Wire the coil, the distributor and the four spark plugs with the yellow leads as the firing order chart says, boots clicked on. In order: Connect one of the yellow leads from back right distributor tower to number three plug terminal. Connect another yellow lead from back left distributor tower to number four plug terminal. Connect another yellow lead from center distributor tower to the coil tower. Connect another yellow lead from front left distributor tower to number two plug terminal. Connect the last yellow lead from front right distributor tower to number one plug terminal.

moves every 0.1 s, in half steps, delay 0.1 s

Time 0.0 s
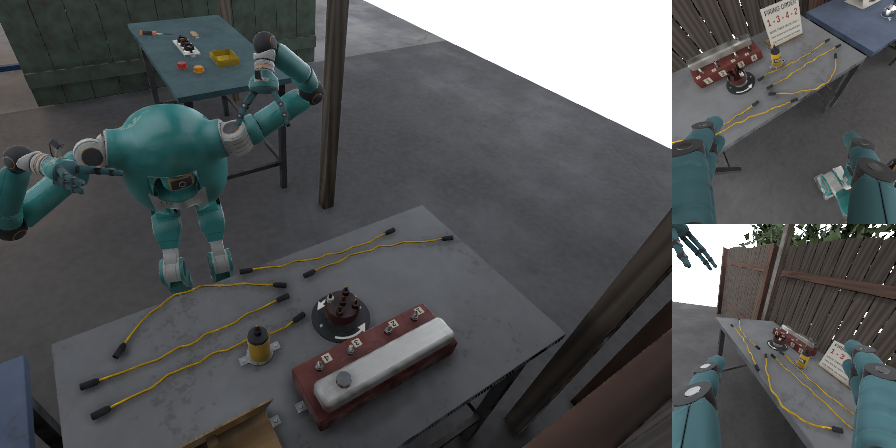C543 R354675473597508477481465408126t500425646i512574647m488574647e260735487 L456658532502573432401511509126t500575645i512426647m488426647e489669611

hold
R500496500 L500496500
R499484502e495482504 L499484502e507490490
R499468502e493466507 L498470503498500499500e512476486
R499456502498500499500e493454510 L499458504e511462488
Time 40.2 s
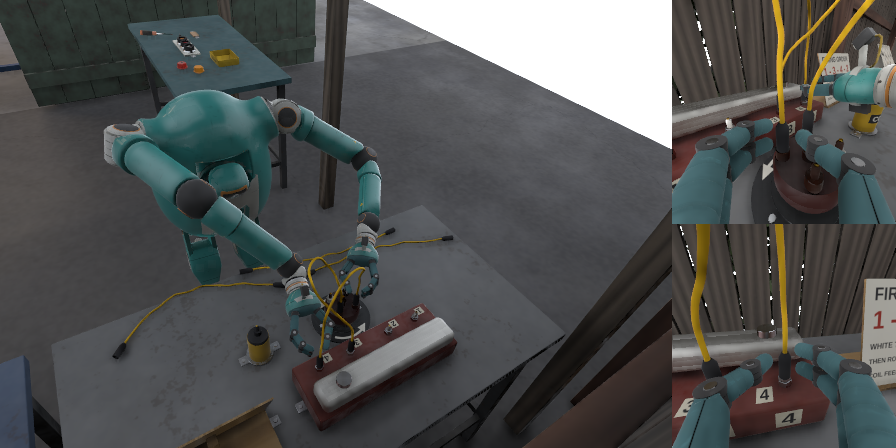C543 R502722384535521409407494463024t500479646i512520647m488520647e428658439 L530726429483518403402507518024t500521646i512480647m488481646e539705560

R468452530546500520500 L489490531525520494500
R460464528549494523500 L488494523526522492500
R451472524547486523500 L484494519526522492500
R440478522543480521500 L484492516525522489500
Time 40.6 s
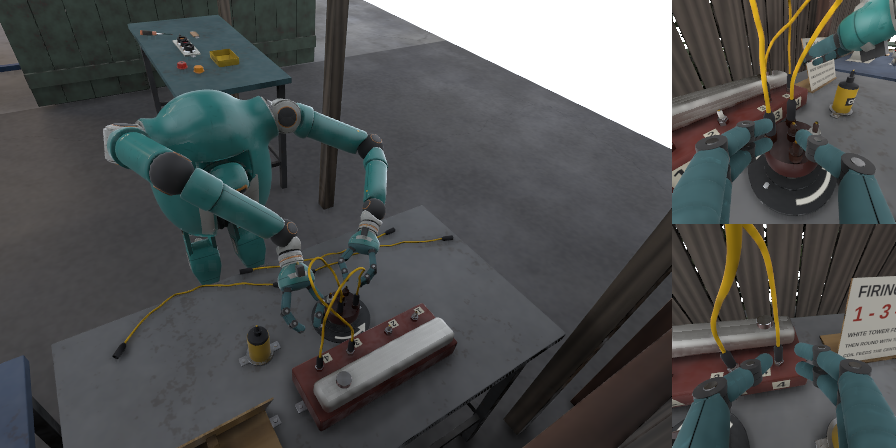C543 R494712392530556423409493460024t500479646i512520647m488520647e413634432 L527724438471536411406507534025t500521646i512480647m488480646e545692563

R429486518539476521500e409444469 L482492515526522488500
R420494513536474522500e410456472 L479494515526522488500
R415502510531472523500 L477494514523522488500
R413510506526468523500 L475496515523522486500
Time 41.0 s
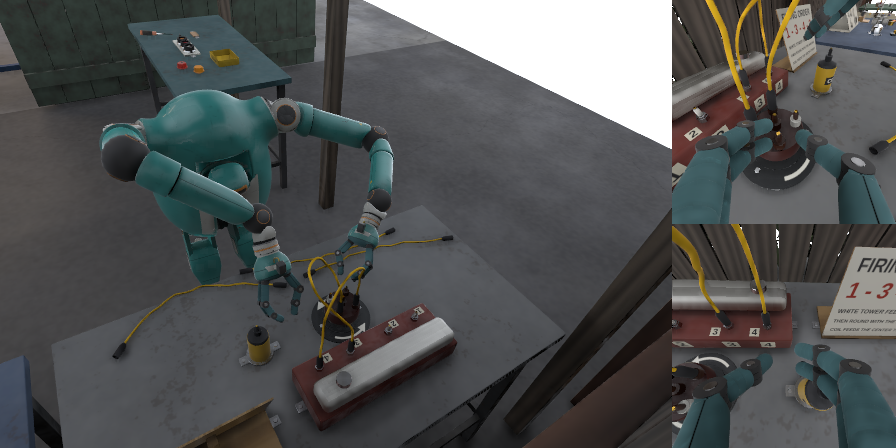C543 R478710397531579447419493442024t500479646i512520647m488520647e394624426 L522723441461554425413507550025t500521646i512480647m488480646e548684559

R412510503522466522500 L472492511521522485500
R413514502520462521500 L468496511521522485500
R416518501517460522500 L466498510521522485500
R417518499514458523500 L464498509520522482500
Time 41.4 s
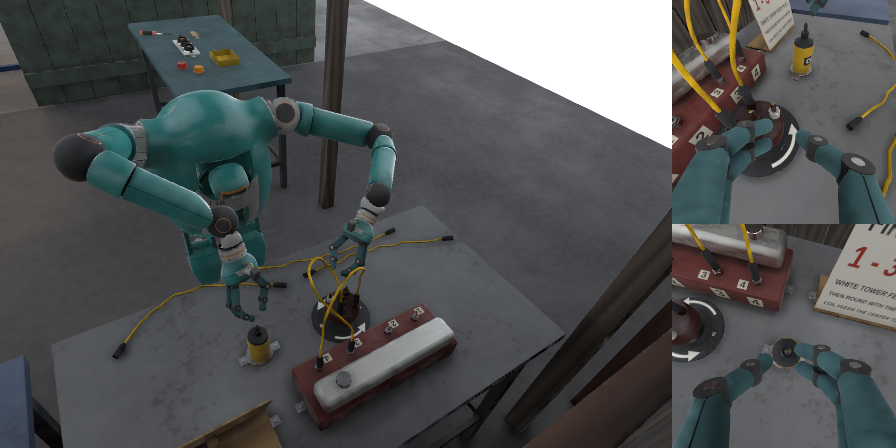C543 R459712398528591469438493422024t500479646i512520647m488520647e375624421 L516722444457569442423507564025t500521646i512480647m488480646e549679552

R419520499510456522500 L463500508520522482500
R422520498508456521500 L461500507518520481500
R423520496507454520500e451514496 L461502507517520480500
R423522496505454519500 L459502506517520480500
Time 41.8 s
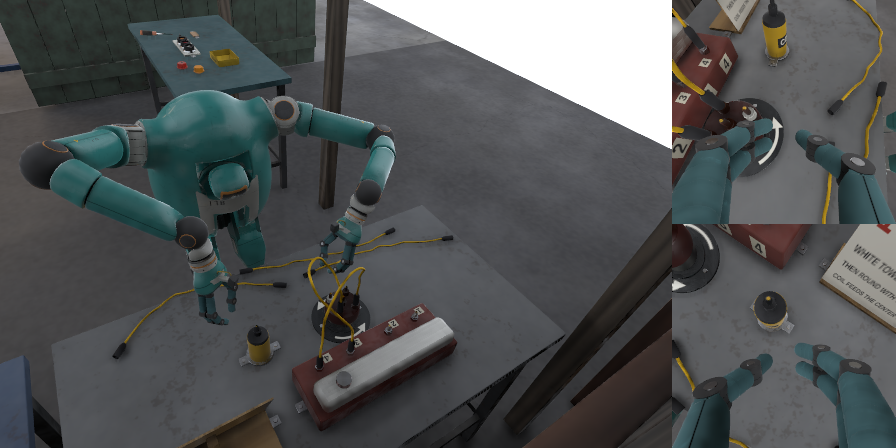C543 R442717398521597484467492406024t500479646i512520647m488520647e362628420 L508722446460582459435507576025t500521646i512480647m488480646e548675542

R427522498502454520500 L457504505515522479500
R428524496500452519500 L457508505515522479500
R430522496499450518500 L457510505512520479500
R430522496498450520500 L456510504512520479500
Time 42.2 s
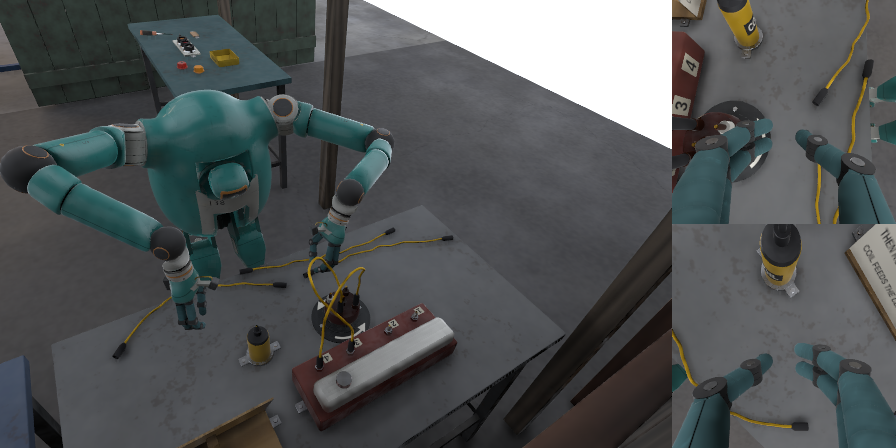C543 R426721398512599492503492400024t500479646i512520647m488520647e352631420 L499724448469591474449507586025t500521646i512480647m488480646e546673531

R433522495496452519500 L457512505512520477500
R435522496495452516500e473502507 L459514503510520476500
R437524497494450515500 L459516503510520476500
R439522496491450515500 L459516503509520477500
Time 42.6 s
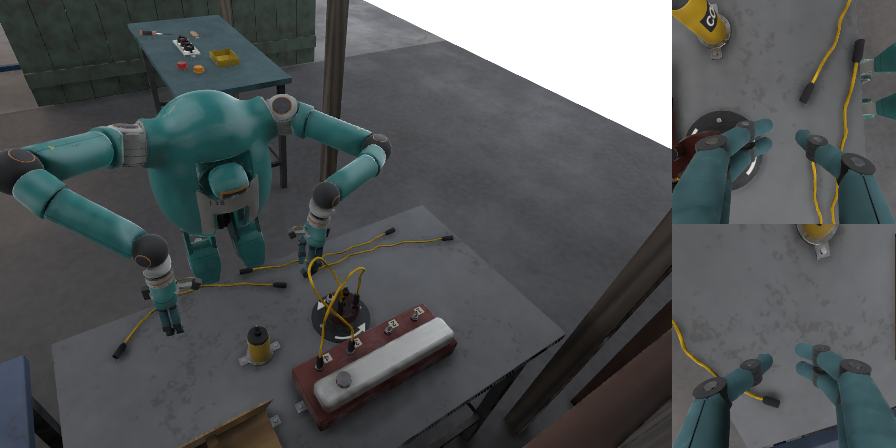C543 R413726397503600492535492407024t500479646i512520647m488520647e347632420 L491726449480597484462507592025t500521646i512480647m488480646e542672521

R439524496491450515500 L459522503507520476500
R442522496490448513500 L460522501505520475500
R439524496489448510500 L461522503505520475500
R439526496489450510500 L463524504505522475500
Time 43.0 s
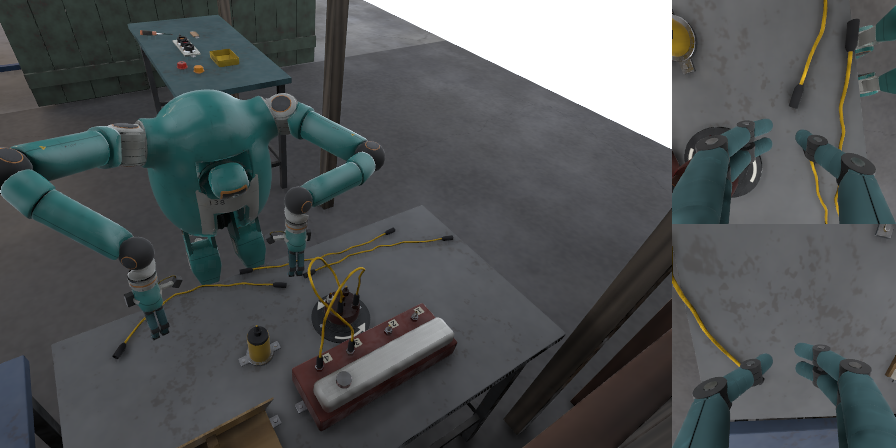C543 R398731396497599484572491431024t500479646i512520647m488520647e337634423 L482731450498600492480507598025t500521646i512480647m488480646e534671507

R438526495490452508500 L464528502503520476500
R435530496490454506500 L464534502502518478500
R436532494491462504500 L468538502501514482500
R440534495493472503500 L473538502500510488500
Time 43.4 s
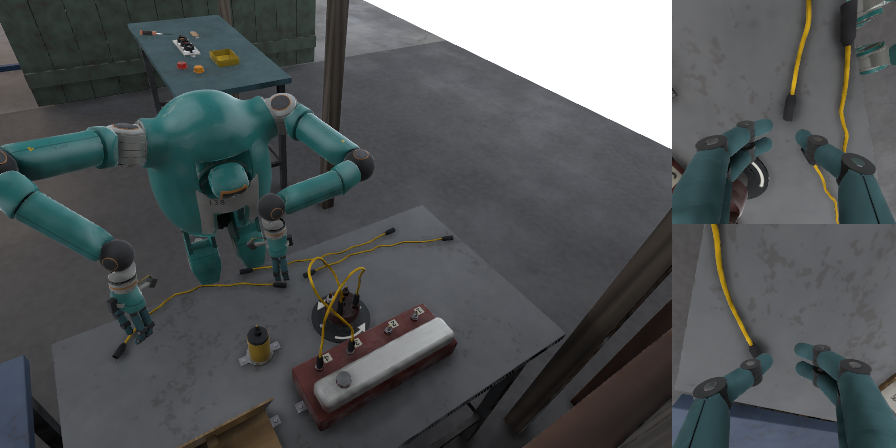C543 R384737395499597477591491460024t500479646i512520647m488520647e325638428 L474737450514599494496507600025t500521646i512480647m488480646e525673497

R456530495496484502500 L485532502
R474524496 L495524501
R488514497 L498514499500500500500
R496506500
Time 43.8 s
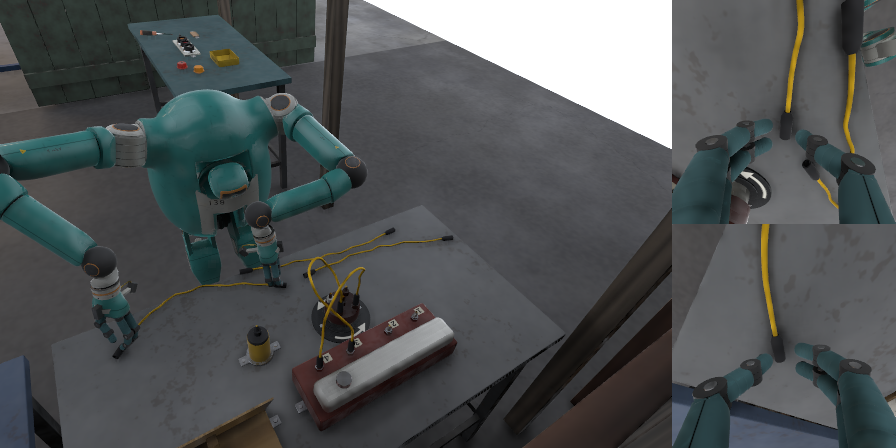C543 R376743394501597474595491470024t500479646i512520647m488520647e321639430 L471743451518598493499507600025t500521646i512480647m488480646e523676495

hold
R500500500500500500500
hold
R500502500 L501502503
R498506503 L501508503502502501500
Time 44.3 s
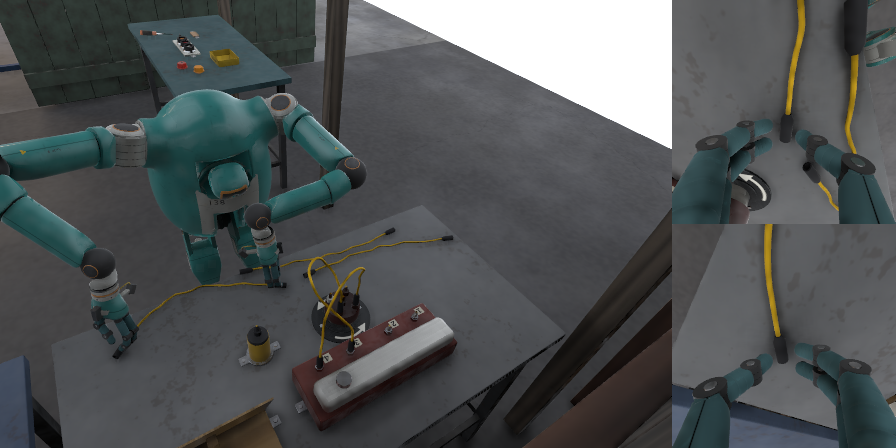C543 R376743394501597474595491470024t500479646i512520647m488520647e321640430 L471744450518598493499507600025t500521646i512480647m488480646e523676495

R497510505 L501512503502504501500
R499512506 L499512502500504500500
R501514503 L499512502
R500518500501498498500 L500518500
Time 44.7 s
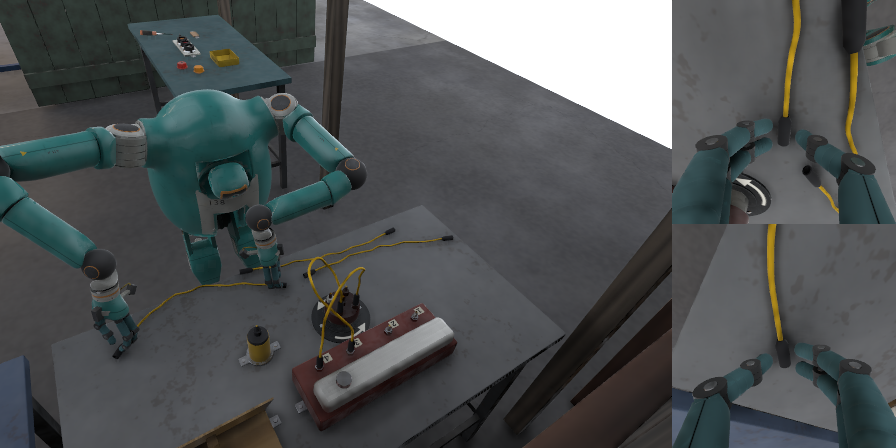C543 R375745395501597474595491470024t500479646i512520647m488520647e322641430 L471746451518598493501507600025t500521646i512480647m488480646e523677496

R500520500 L500520500
R499518502500500500500t500501500i500499500m500499500 L500518500t500499500i500501500
R500514500t500503499i500498499m500498499 L500514500t500496499i500503499m500502499
R500512500t500512496i500491497m500492497 L500512500t500487495i500510497m500509497
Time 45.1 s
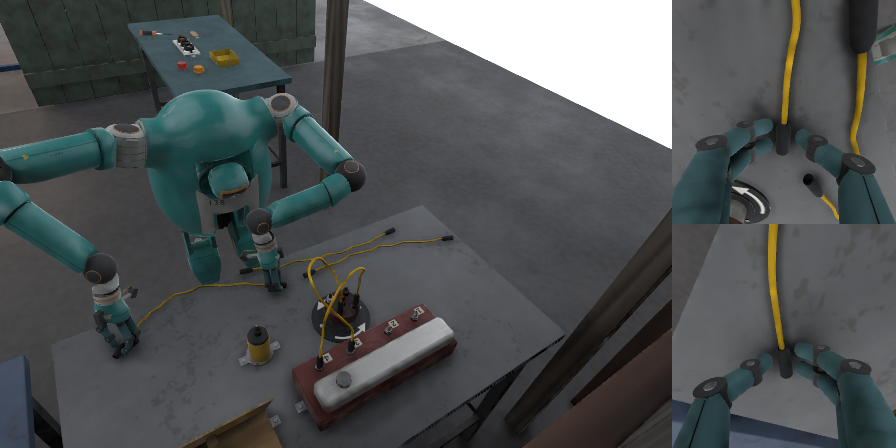C543 R375749395501597474595491471023t500479645i512519647m488520646e323642429 L471750451518598493501507600024t500521645i512480647m488480646e522679496

Rt500504499i500497499m500497499 Lt500478490i500517494m500517494
Rt500511496i500491498m500492498 L499510497t500475487i500519492m500520492
Rt500511496i500491498m500490498 Lt500486494i500513496m500513496
Rt500518491i500485494m500484494 Lt500483492i500515494m500515494
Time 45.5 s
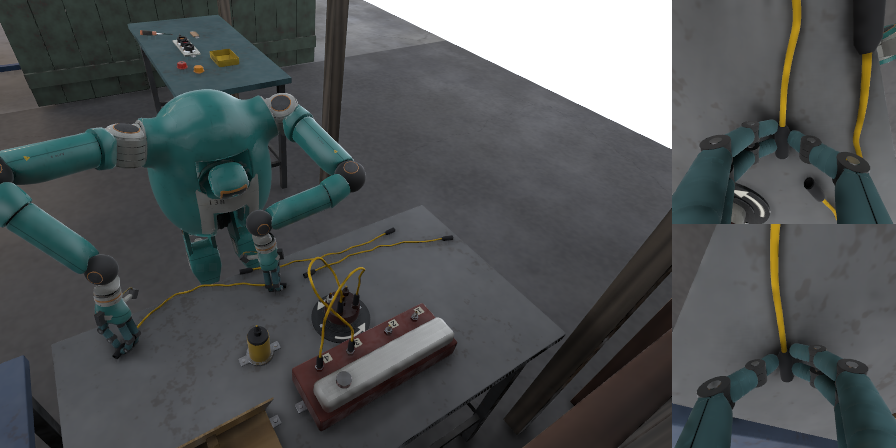C543 R375750395501597475595491471012t500486643i512514645m488516645e323642428 L471750451518598493501507600009t500512642i512486644m488486644e522680496

R498506499t500520489i500484493m500482492 L501506503502502501500t500481490i500517493m500516493
Rt500522488i500482492m500481491 Lt500480490i500518493m500518493
Rm500481492 Li500519493
hold
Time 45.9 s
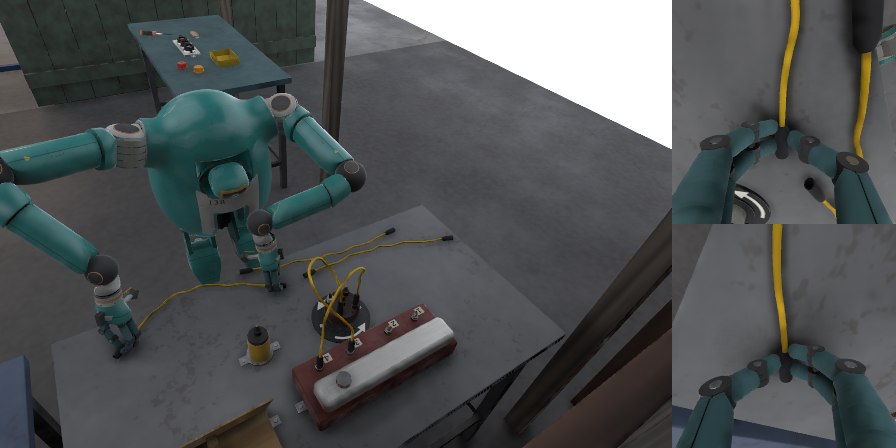C543 R376750395502597474595491471008t500488642i512512644m488514645e323642428 L471750451517598492502507600008t500511642i512486644m488486645e523680496

Lm500519492
hold
R498498499 L502500501
R501488498 L502488501
R515474495500504500500 L505468499501498510500
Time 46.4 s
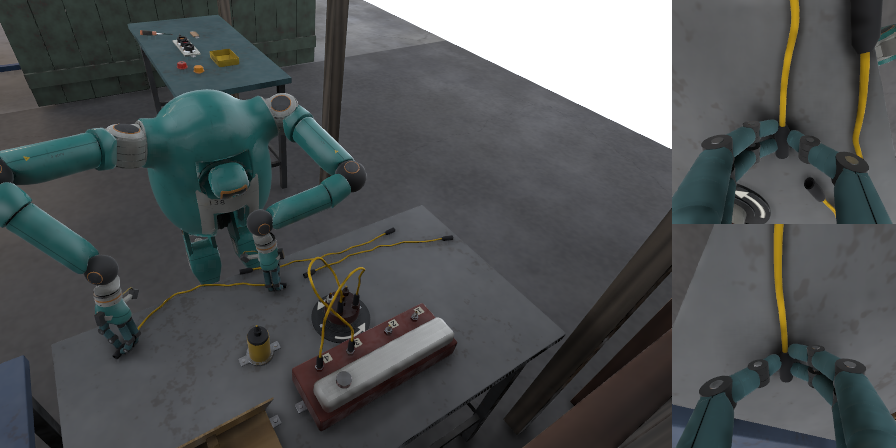C543 R375749395501597475595491471007t500489642i512512644m488514645e323642428 L471750451517598493502507600008t500512643i512487645m488487645e523679496

R529460490500512500500t500516493i500486495m500486495 L512450496499498525500t500482491i500516493m500516493
R540458487500522500500t500514494i500488496m500488495 L517446494500496539500t500487494i500512495m500511495
R548462486500530500500 L520452493501490549500
R551466484509534496500t500515493i500487495m500487495 L521456492499486553500
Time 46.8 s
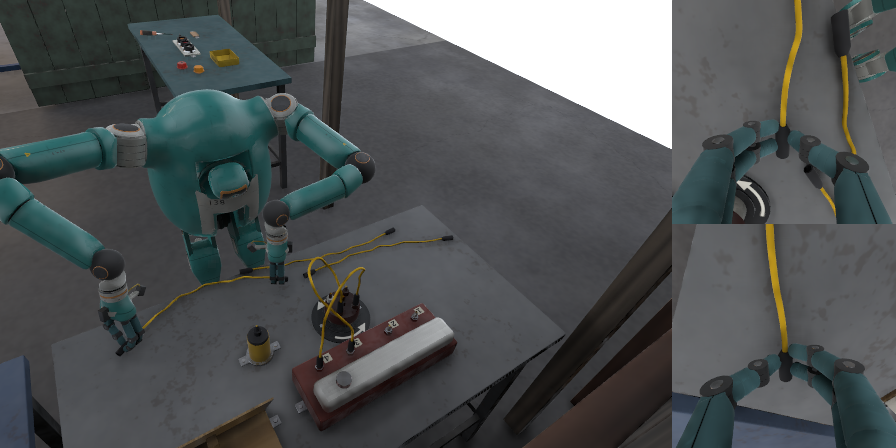C543 R383741392498597474590491457008t500488643i512512645m488514645e328639426 L474739450491599493496507600009t500512643i512487645m488486645e533676506

R553468481521534489500 L521458492497484552500t500485493i500513495m500513495
R551470481530530481500 L522462490496482546500t500486494i500512495m500512495
R548474482536526475500 L522466490493482543500
R547478484539524470500 L521470492493482540500t500485494i500513495m500513495
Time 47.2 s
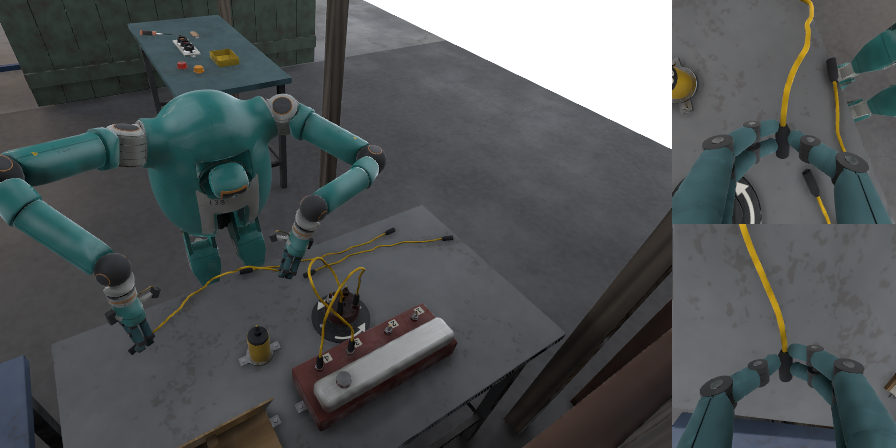C543 R394734389506600494576492436008t500488643i512512645m488514645e334639423 L478730448459590486481506598009t500512643i512487645m488487645e540679520

R547478484538522467500 L522472494492482537500
R546480485534522467500e496540491 L520476493491484534500
R539484489527520470500e484564492 L519480492492488530500
R531486491525518473500e477574496 L516484493491488527500
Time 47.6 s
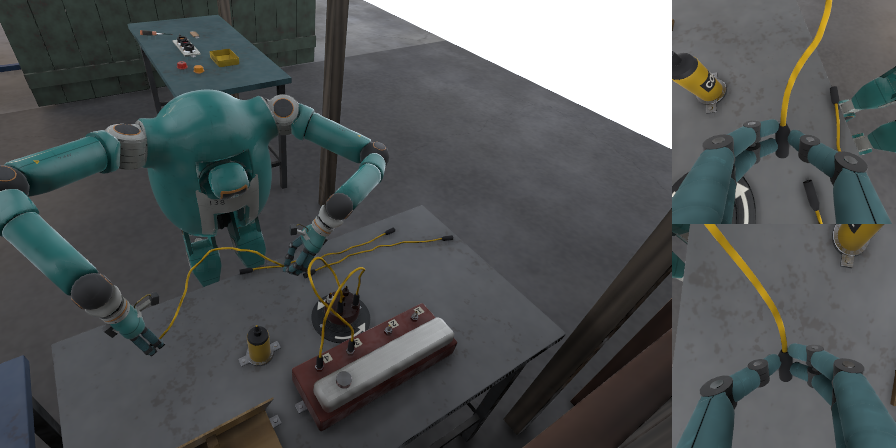C543 R404730387527595514564493424008t500488643i512512645m488514645e334644421 L482725446441577476469506595009t500512644i512487645m488486645e543682529

R534484490526518469500e480576498 L519480492490486529500
R543482491527520463500t500516492i500486494m500486494e487578499 L520480493488484532500
R548478489527524458500t500518492i500485494m500485494e488576504 L524476491484484535500
R550480490526524457500t500516492i500486494m500486494e489576507 L524480491483484536500
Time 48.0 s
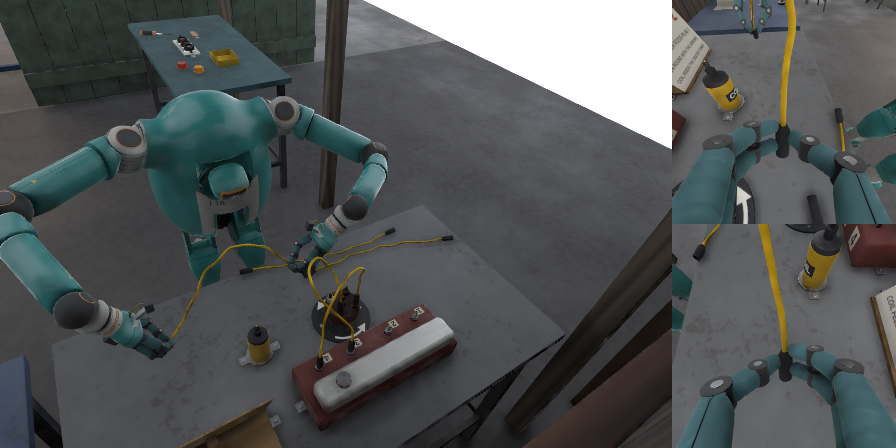C543 R414725385556579527549495413008t500488643i512512645m488513645e330664421 L486719444428557461456506590009t500512644i512487645m488487645e544690540

R549486492524524456500t500519490i500484493m500484493e489578510 L522484490481484535500
R548484494520524454500t500517492i500485494m500485494e488582516 L523484488481484533500
R548480494519524453500e488586523 L526482488479482532500
R548484498517524452500e493596528 L525488489479482532500
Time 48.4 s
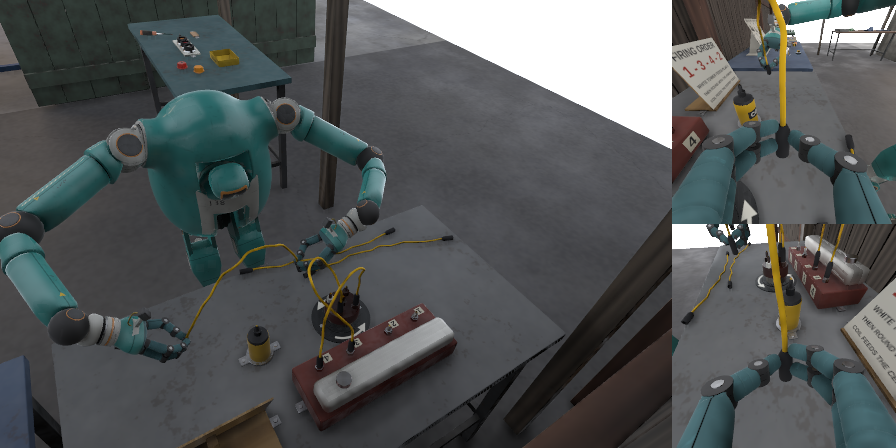C543 R425721383582551525531496405007t500488643i512512646m488513645e328681424 L491715441423532445444506583009t500512644i512487646m488487645e541700548

R554486500512530456500t500521489i500482492m500482492e494594534 L528488489482480526500t500484492i500515494m500514495
R560478501509534461500t500522488i500481491m500481492e497586536 L533482484484476519500i500514494m500513495e474546524
R572468504504530474500t500520490i500483493m500483493e512564523 L543482479491466511500e484530527
R587468510502524489500t500517492i500486494m500486494e526530499 L553490473497456505500m500514494
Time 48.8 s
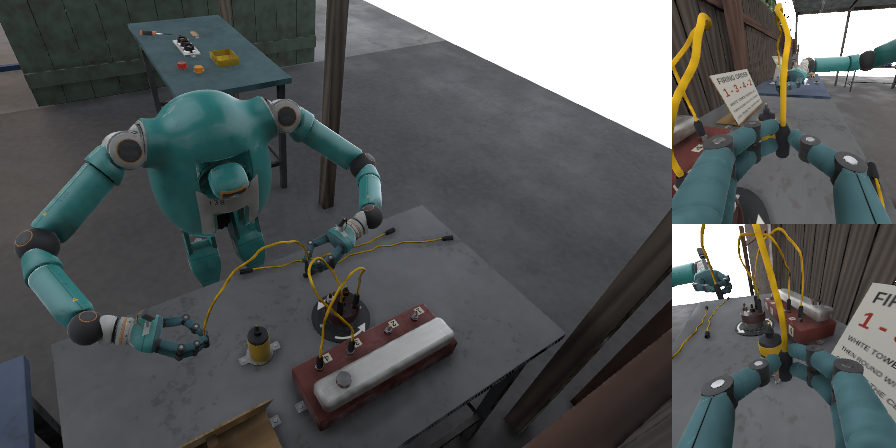C543 R439716383596526508509498400007t500489643i512512646m488513646e329699430 L499711437432514428428505570009t500512644i512487646m488487645e537709554

R590460517499516497500t500516492 L557490471499448502500m500513494
R582466523t500517492i500485494m500485494 L555500470500446500500e526454527
R558478523t500519491i500484493m500484493 L544508477500454500500t500482491i500515493m500515494e533436515
R537488520t500516492i500486494m500486494 L529510482500466500500t500480489i500518492m500517493e537418496
